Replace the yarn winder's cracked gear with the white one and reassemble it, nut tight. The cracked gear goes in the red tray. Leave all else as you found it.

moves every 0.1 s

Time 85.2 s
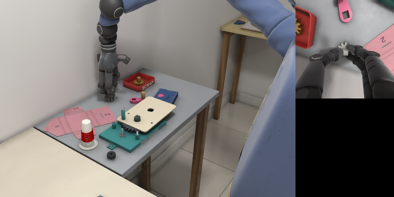C529 R463652541500600500466501406008t500485676i515515678m485515678e560534580

R500475499
R501468495500498500500e506483493
R503463487500494500500e507469484
R506465475500488500500e505463477
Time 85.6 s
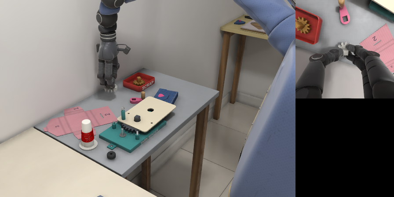C529 R464640539500600500470500405008t500485676i515515678m485515678e563526577

R509472461500482499500e501470478
R511482451500477499500e496481481
R512488447500474499500e493486482
R513490444500473500500e492486481
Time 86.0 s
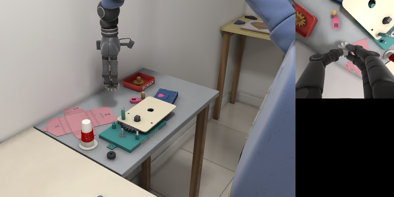C529 R468631520500600501501501400008t500485676i515515678m485515678e562514567

R513491443499473500500e491487480
R513491443499473499500e490487479
R513491443499473499500e489488477
R513492443499473499500e486495481
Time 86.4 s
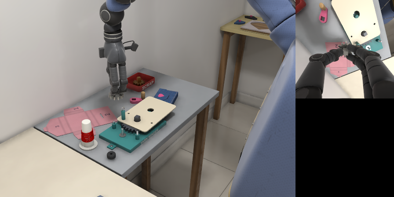C529 R473628497500600501539501408008t500485676i515515678m485515678e558508557

R513493443499473500500e485497482
R512499447499475500500
R511508453499477500500
R508519466500483499500
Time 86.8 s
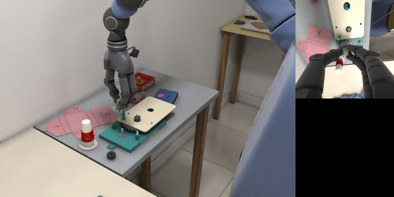C529 R478628475500600501570501429008t500485676i515515678m485515678e552506549

R504528481500491499500
R502530492499497500500
R501526498
R501516499e494510503
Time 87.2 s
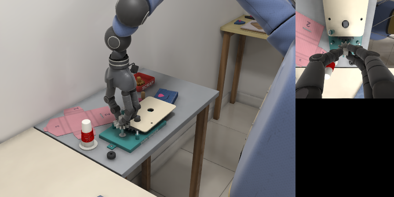C529 R479640470500600500576500435008t500485676i515515678m485515678e545512548

hold
hold
hold
hold
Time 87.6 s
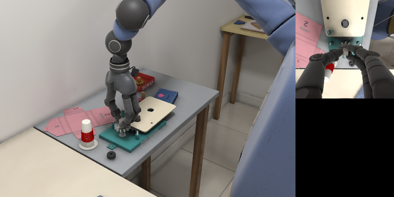C529 R479642470500600500576500435008t500485676i515515678m485515678e544513547

hold
R500500499
R499502499500501500500
R499505500
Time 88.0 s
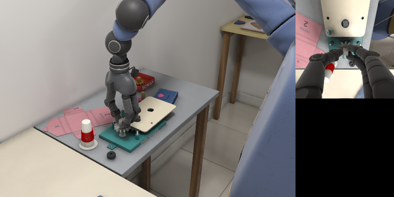C529 R479642470500600500576500434008t500485676i515515678m485515678e544513547

R500508499
R501510499
R500511499
R500511499
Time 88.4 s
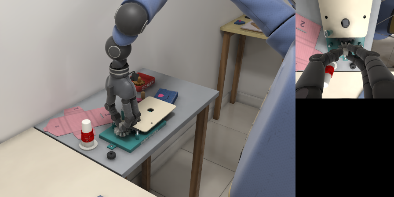C529 R479646470500600500575500434008t500485676i515515678m485515678e542516548

R500509499
R501505499
hold
hold
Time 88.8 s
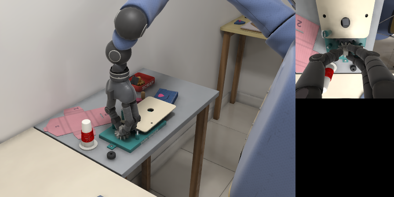C529 R479649470500600500575500434008t500485676i515515678m485515678e541518548

R500500499
Rt500506498i500495498m500496499
Rt500502499i500498499m500499499
Rt500499500i500501500m500501500
Rt500498500i500502500m500502500
Rt500497500i500503500m500503500
Rt500495500i500504500m500504500
Rt500492500i500507500m500507500
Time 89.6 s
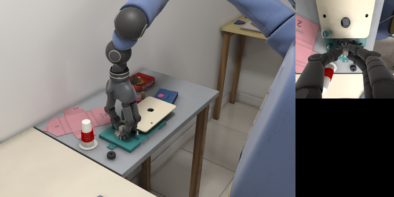C529 R479649470500600500575500434014t500482676i515518678m485519678e541518548

Rt500492500i500508500m500507500
Rt500493500m500506500
Rt500497500
R500498498t500501500
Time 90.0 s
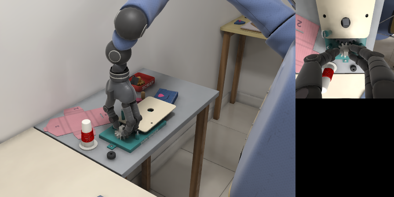C529 R479649470500600500575500434029t500474676i515524678m485525678e541518548

R500495498m500501501
R500490499i500499500m500498500
R501484499i500498500m500497500
R501478500m500497500e510487499
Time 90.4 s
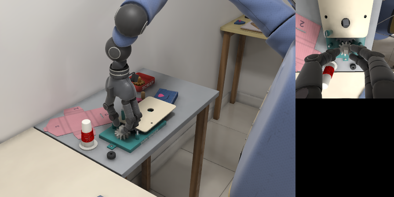C529 R479646470500600500575500434027t500475676i515524678m485524678e542516548

R504472504e517483502
R510468511500499500500i500499500
R518474522500498500500
R525483531500497500500
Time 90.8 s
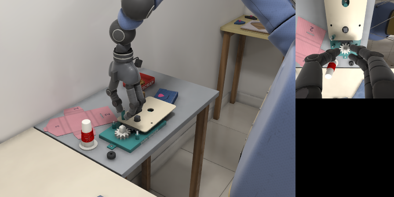C529 R483634475500600500576500435025t500476676i515523678m485523678e552509552

R529493537501497500500e535496530
R530499538501497499500e535498530
R528504534e531501529
R524508529500498499500e525505525
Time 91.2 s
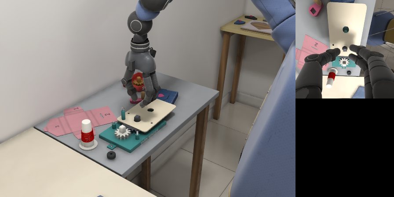C529 R495633491499600500579500438025t500476676i515523678m485523678e567508565

R516511519e514507518
R509511510
R504507503
hold
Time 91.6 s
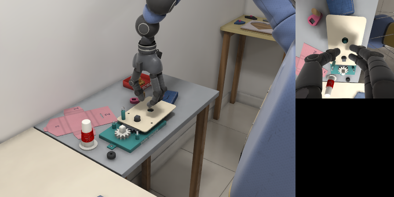C529 R500638497500600500580500439025t500476676i515523678m485523678e571510570

hold
hold
hold
R500501499501499500500t500495500i500505500m500505500
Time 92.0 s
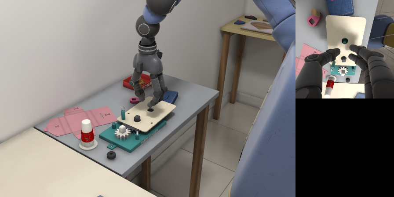C529 R500638497500600500580500439025t500475676i515523678m485523678e571510570

R500504499t500487500i500514500m500513500
R500506498501500499500t500479500i500521500m500521500
R500506498t500475500i500525500m500525500
R500505498501500500500t500474500i500527500m500527500
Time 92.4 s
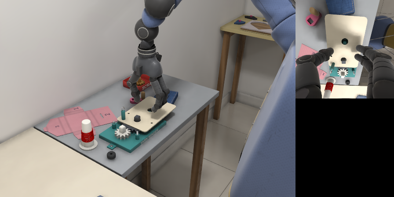C529 R500641497501600501580500440073t500451677i515547678m485546679e569511569

R501505499501500500500t500474500i500527500m500528500
R501505499t500472500i500526500m500527500
R500506499501500499500t500475500i500525500m500521500
R500506498t500485500m500516499
